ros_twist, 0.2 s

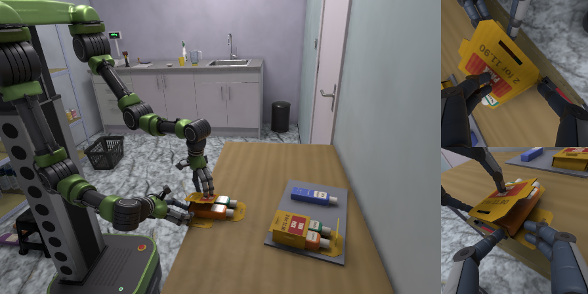R 567 -233 826, 71 46 -53, 51 -86 -6, 32, tips 0 -25 146, 12 24 146, -12 24 147. L 609 -137 846, 23 -42 -88, -54 70 -47, 76, tips 0 47 145, 12 -47 147, -12 -46 147. Base. Camera 813 -982 1435, -14 89 -43, 99 13 -5

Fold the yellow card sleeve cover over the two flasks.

right_twist: {linear: {x: 0.000, y: 0.000, z: 0.000}, angular: {x: 0.00, y: 0.00, z: -0.08}}
right_gripper: {position: 0.034}
right_thumb: {thumb_x: 0.000, thumb_y: 0.000, thumb_z: 0.000}
right_index: {index_x: 0.000, index_y: 0.000, index_z: 0.000}
right_middle: {middle_x: 0.000, middle_y: 0.000, middle_z: 0.000}
left_twist: {linear: {x: 0.005, y: 0.013, z: -0.004}, angular: {x: -0.09, y: 0.03, z: 0.14}}
left_gripper: {position: 0.056}
left_thumb: {thumb_x: 0.000, thumb_y: -0.066, thumb_z: -0.005}
left_index: {index_x: 0.000, index_y: 0.052, index_z: 0.000}
left_middle: {middle_x: 0.000, middle_y: 0.053, middle_z: 0.001}
cmd_vel: {linear: {x: 0.000, y: 0.000}, angular: {z: 0.00}}
